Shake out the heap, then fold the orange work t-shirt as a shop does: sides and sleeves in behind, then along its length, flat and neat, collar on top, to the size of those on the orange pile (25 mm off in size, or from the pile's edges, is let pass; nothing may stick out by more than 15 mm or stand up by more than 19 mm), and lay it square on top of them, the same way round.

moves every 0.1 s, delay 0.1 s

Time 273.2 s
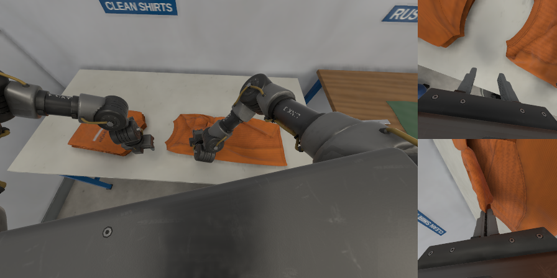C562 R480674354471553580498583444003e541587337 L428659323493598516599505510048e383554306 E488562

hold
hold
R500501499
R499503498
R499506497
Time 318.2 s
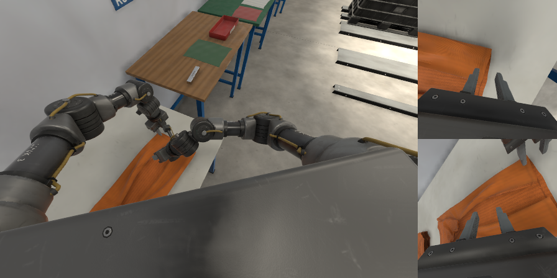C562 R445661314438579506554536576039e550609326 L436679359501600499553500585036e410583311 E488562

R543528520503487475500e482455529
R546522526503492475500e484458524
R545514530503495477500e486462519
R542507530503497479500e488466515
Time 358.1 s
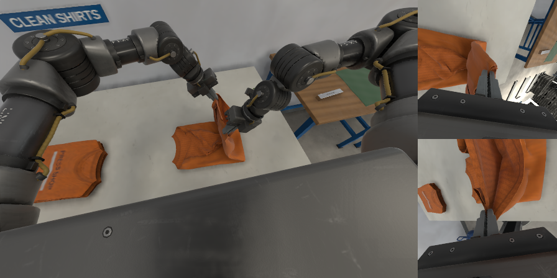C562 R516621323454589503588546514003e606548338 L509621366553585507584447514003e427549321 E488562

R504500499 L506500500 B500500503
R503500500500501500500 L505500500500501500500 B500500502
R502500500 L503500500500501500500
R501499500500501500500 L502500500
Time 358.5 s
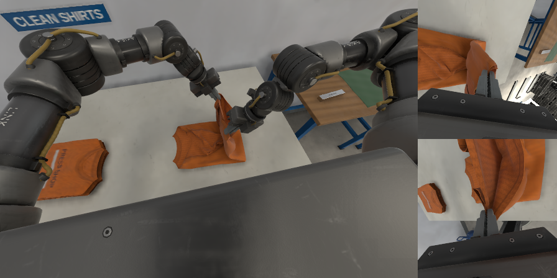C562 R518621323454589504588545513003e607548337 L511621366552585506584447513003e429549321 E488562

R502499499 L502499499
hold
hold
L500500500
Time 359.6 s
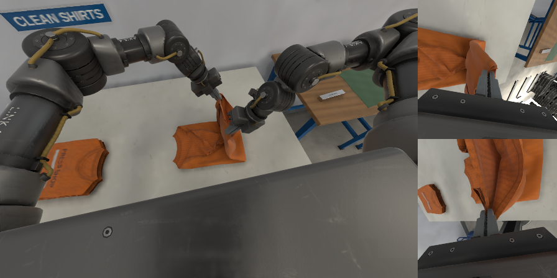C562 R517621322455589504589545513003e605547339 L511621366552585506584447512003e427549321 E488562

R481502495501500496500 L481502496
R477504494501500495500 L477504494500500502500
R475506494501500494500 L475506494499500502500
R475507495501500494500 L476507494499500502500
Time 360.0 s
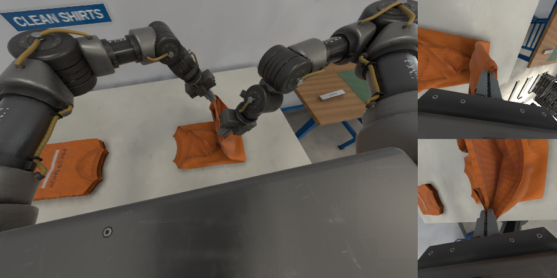C562 R510623320460591505591539513003e588545345 L503623363550586506585449512003e421549320 E488562

R476507495501500494500 L476507495500500502500
R477508494501501494500 L477508495500500502500
R478509494501501494500 L478509495500501502500
R479510495501500494500 L479510495500501502500
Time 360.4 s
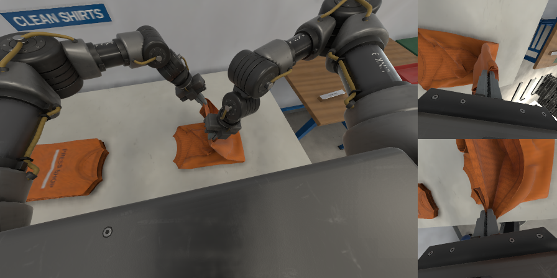C562 R500626318468595506594531513003e567543348 L494626361548588505587452513003e413550319 E488562

R479511496500500495500e459498499 L479511496500500503500
R480513496501500495500e462501498 L480513496499500503500
R480515496501500495500 L480515496499500503500
R481517497501500495500 L481517497499500503500
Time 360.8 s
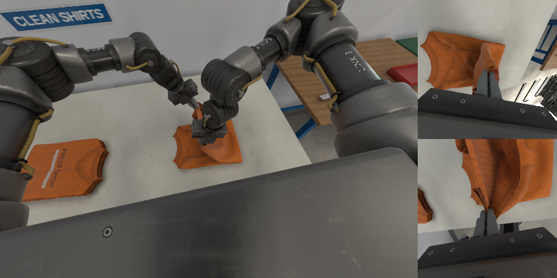C562 R491631317475597507596523513003e551544348 L485631360545589504589455512003e408552318 E488562

R481519498501500496500 L481519497500500503500
R482521498501500496500 L482521498500500503500
R483521497501500495500 L483521498500500503500
R484521498501500495500 L484522498500500503500
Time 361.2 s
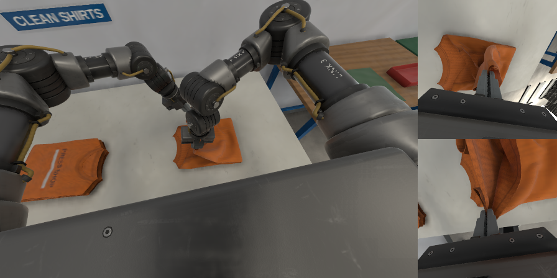C562 R484639316482598508598517514003e538550345 L478639359541591504590459512003e406556316 E488562

R484522498501500495500 L484523498500500503500
R486522498501500496500 L485522498500499503500
R486521498501500496500 L486522498500500503500
R487522498501500496500 L487522498499500503500
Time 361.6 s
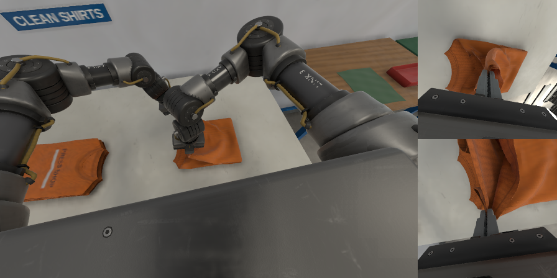C562 R477648315488599509599510514003e529557342 L471648358537593504592463513003e404560315 E488562

R488523498500500496500 L488522499499500503500
R489523498500500496500 L488524498500500503500e502509499
R489523498501500496500 L489524498500500503500
R490522499501500497500 L491521499
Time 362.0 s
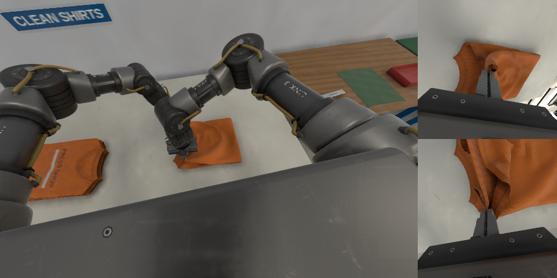C562 R472658314494599509599504514003e520563337 L466658357533594503593467513003e405565315 E488562

R493520499501500497500 L492519499500500502500
R495515499 L494516499
R497510499 L497511499
R499505500500500499500 L499506499500500501500
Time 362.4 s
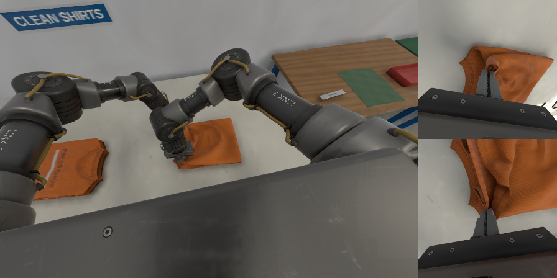C562 R469665314498599510599501514003e517568334 L463666357531595503594468513003e406569314 E488562

R500502500
hold
hold
hold
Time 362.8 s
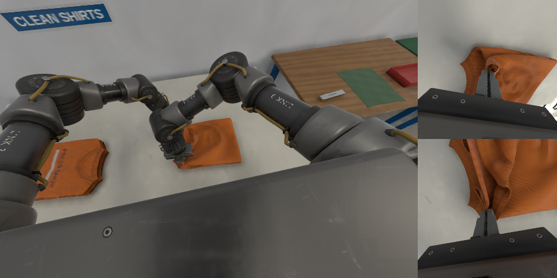C562 R469666314498599510599500514003e516569334 L463666357531595503594469513003e406569315 E488562

hold
R500501500 L500501500500500501500
R499503500500500499500 L500503500500500502500
R499506499 L499506500499500503500
R499508499501500499500 L499508500499499504500
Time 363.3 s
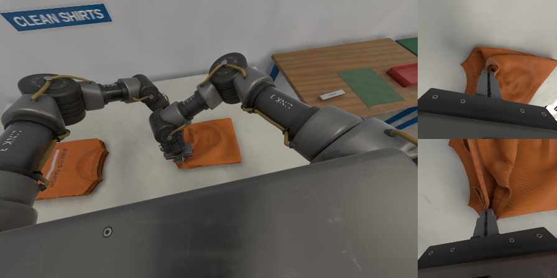C562 R469668314499599510599499514003e515570333 L463668357529596502595471513003e408569315 E488562

R499510499501500499500 L499511499499499505500
R499511500500500498500 L499512499499500506500
R499511500500500498500 L498511500499500506500
R499510500 L499509500500500505500
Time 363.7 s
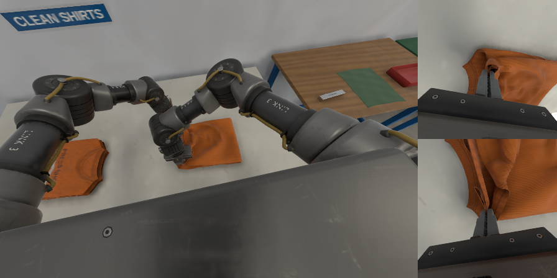C562 R468672314501599511599497514003e514573331 L462672357522598501597478514003e414571316 E488562

R499508499 L499507500500500504500
R499505499500500499500 L500505499500500503500
hold
hold
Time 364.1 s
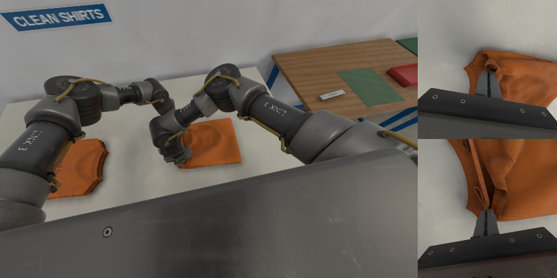C562 R468674314502599511599496514003e512574330 L462675357517598501597483514003e416572317 E488562

hold
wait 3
R500500500500500500510 L499500500500500500510
R499500500500500500506 L498500500500500500506
R498500500 L497500500
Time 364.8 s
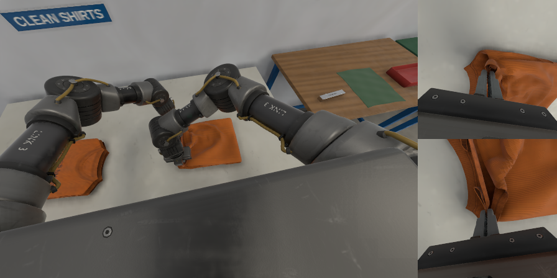C562 R468674314502599511599496514013e513574330 L462674357518598501597482514012e416572317 E488562

R497500499500500500506 L497500500500500501506
R496500499499500501500 L496500499499500505500
R495500499498500502520 L495500499499500509520
R495500500498500502500 L496499499499500512500
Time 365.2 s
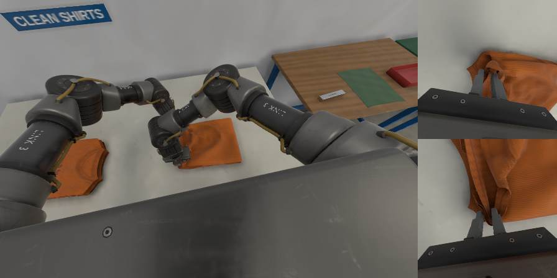C562 R466675313501600509599498514029e513574330 L460675357511599500598489514029e419571317 E488562

R496500499498500502500 L497499500500500512500
R497500498 L498499501500500508500
R499500497499500501500 L498500502
R499499496 L498500503
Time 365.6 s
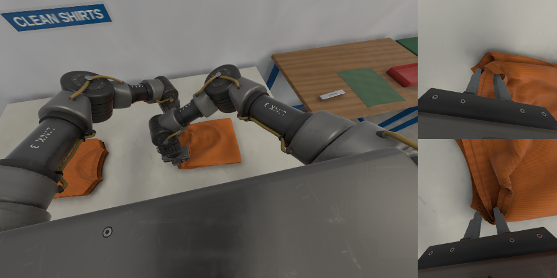C562 R465675313499600507599500514029e513575330 L459674357500600500599500514028e425571318 E488562

R500499496 L499500504
R501500495 L500500505
R501500495e497498499 L500500505
R501500494 L499500506
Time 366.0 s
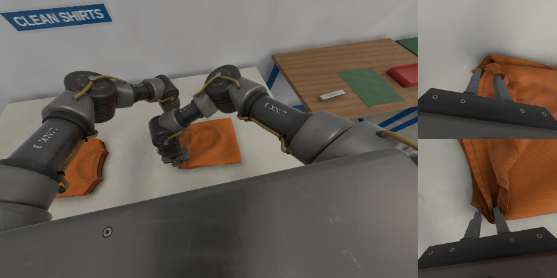C562 R465674311499600507599500514029e513575330 L459674359500600500599500514028e427571319 E488562

R501500493 L498500507
R502500492 L498500508
R502500491 L499500509
R502500491 L500499510
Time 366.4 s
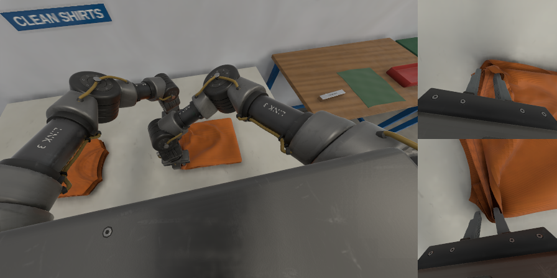C562 R466674308499600507599500514029e512575329 L458674362500600500599500514028e430571319 E488562

R501500491 L500500510
R500500494 L499500506
hold
hold
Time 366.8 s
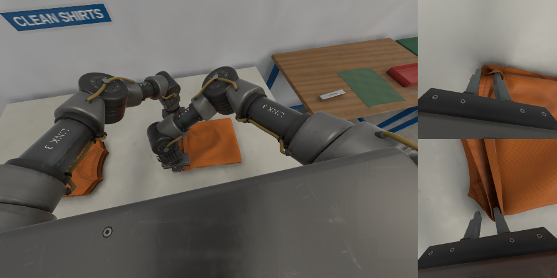C562 R466674305499600507599500514029e511575328 L458674365500600500599500514028e433572319 E488562

hold
hold
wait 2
R498500500 L498500501
R496500500 L496500502
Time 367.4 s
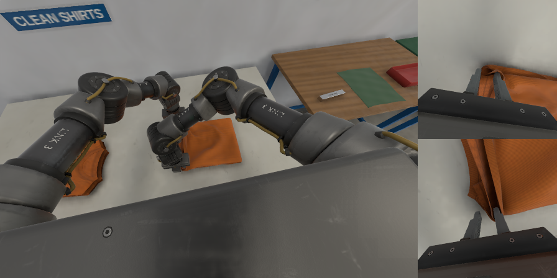C562 R466674305499600507599500514029e511575328 L458674365500600500599500514028e433572319 E488562

R493499501 L493500502
R490499501 L490500501
R488500501500500501500 L488499501500500499500
R487500500500500502500e498506496 L488499500501501498500
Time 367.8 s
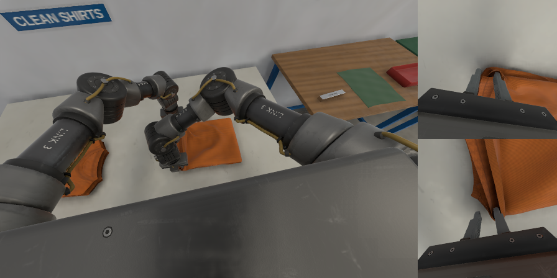C562 R462674306499600507599500514029e509575327 L454674365500600500599500514028e430572319 E488562

R486499499499500504500e501508498 L487499499501500496500
R486499498499500505500e504507500 L487500499501500495500
R487499499499500506500e504506501 L486499499501500494500
R489499499499500506503 L488498498501500494503
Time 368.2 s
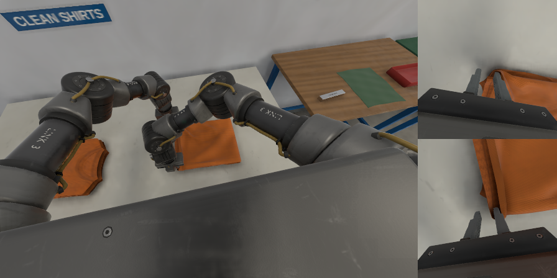C562 R457674306493600506599506514029e510578326 L449674365506600501599494514028e421571318 E488562

R493498499500500505500 L489497497500500495500
R495496499500500505504 L491496498500500496504
R496494499499500504500 L492494498501500497500
R497492499499500504500 L491493497501500497500
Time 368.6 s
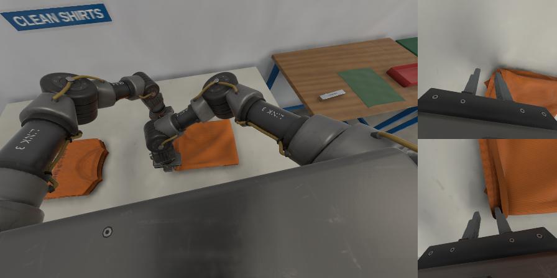C562 R454673305486599505598513514033e512578328 L445673365512599502598488514032e412570316 E488562

R497490499499500504500 L491491497500500497500
R497489499500500504505 L492489497500500497505
R498487500500500504500 L494486498500500497500
R499485500499500504500 L494485497500500497500
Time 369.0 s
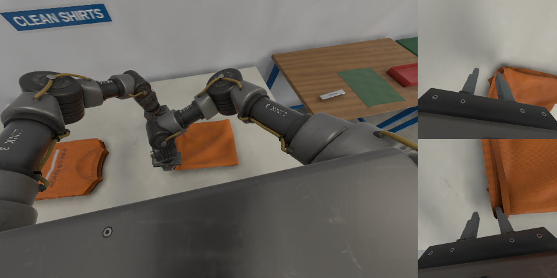C562 R453669305481598505597518514038e515576330 L441669363516599503598484514037e405567315 E488562

R499486500499500504500 L496485497500500497500
R499487499 L496487497500500498500
R499490500500500502500 L497490499
R499492500500500502503 L498493499500500499503
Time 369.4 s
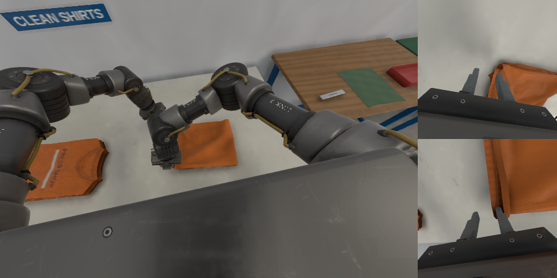C562 R452663305476597504596523514038e517574333 L439663362520598503597480514037e400563313 E488562

L500496499
hold
hold
hold
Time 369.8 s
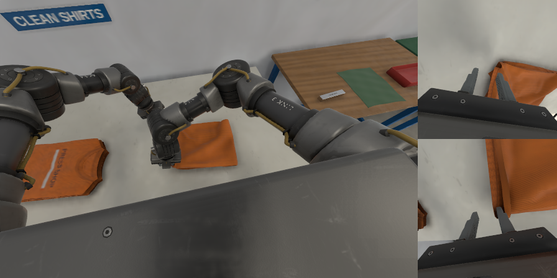C562 R452662305475597504596524514041e518573333 L439662362520598503597480514040e399562313 E488562

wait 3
R501500500500500499500 L502501499
R502500500 L504501498500500501500
R503501500500500498500 L506502498500500502500
R505503501500500497500 L508502497500500503500
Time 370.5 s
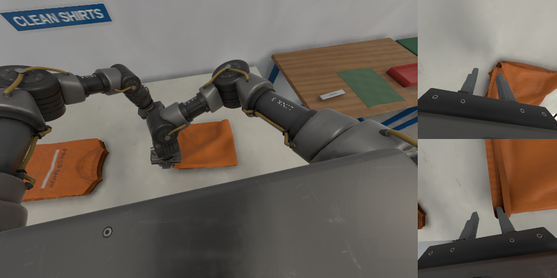C562 R452662305476597504596523514041e517573333 L440662362519598503597480514040e400563314 E488562

R505504501500500496500 L510504497500500504500
R506505502501500496503 L511505497500500504500
R506506501501500496500 L511505496499500504500
R506507501500500496500 L510505496499500504500e515499505
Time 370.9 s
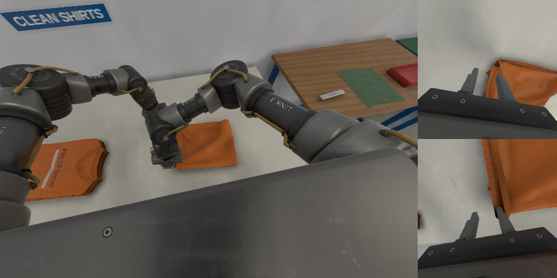C562 R455664306481598504597518514044e516574332 L444664361514599503598485514040e405564315 E488562

R505508500500500495500 L509506497499500504500
R505508501501500495500 L509506497500500504500
R504508500501500495500 L508507497500500504500
R504509501501500495504 L507507497500500504500
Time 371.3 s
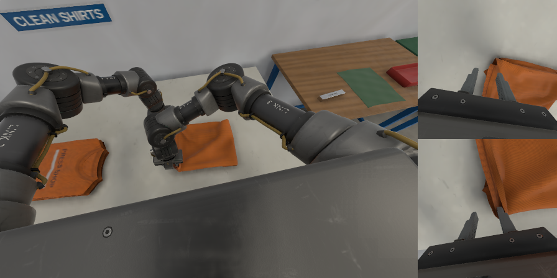C562 R457667306488599505598511514044e513575330 L448667359509600502599491514040e411564317 E488562

R504511500501500495500 L506508498499500504500
R504513501501500495505 L506508498499500504500
R504513500501500495500 L506508498499500503500
R503511500501500496500 L505507498500500503500
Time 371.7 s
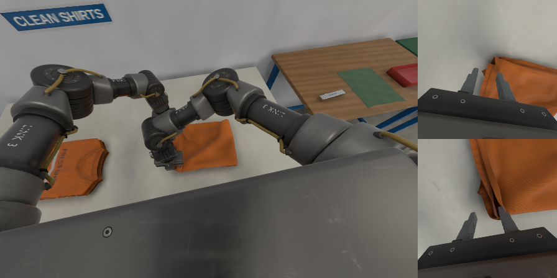C562 R458672306495600506599504514049e510577327 L450670358503600500599497514040e417567318 E488562

R502508500500500497500 L503505499
R501506500500500498500 L502504499500500502500
hold
hold
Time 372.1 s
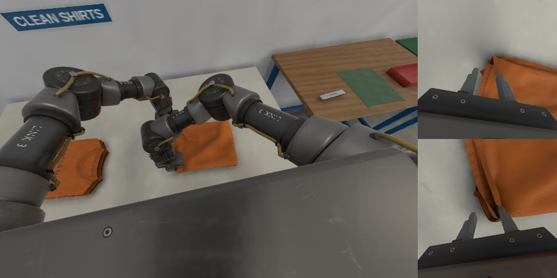C562 R459675306499600506599500514049e508579325 L452672358500600500599500514040e420568318 E488562

R501500500
hold
hold
R500502500 L500505500
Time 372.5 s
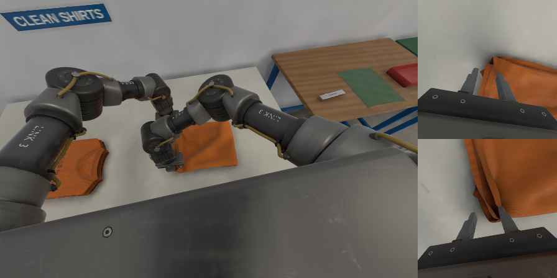C562 R459675306499600507599500514049e508579325 L451672358500600500599500514040e420568318 E488562

R500503500 L500510500
R500504500 L500512499
R499503500 L500510499
R499503500 L500508500
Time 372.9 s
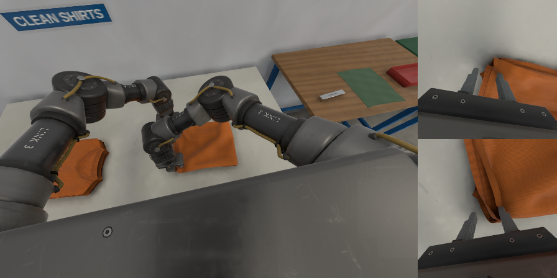C562 R459677306499600506599500514049e508580324 L451676358500600500599500514040e421571318 E488562

R500502500500500500492 L500505500500500500493
R502501500 L501502500
R503500500500500500486 L502501500500500500486
R504500501 L503500500
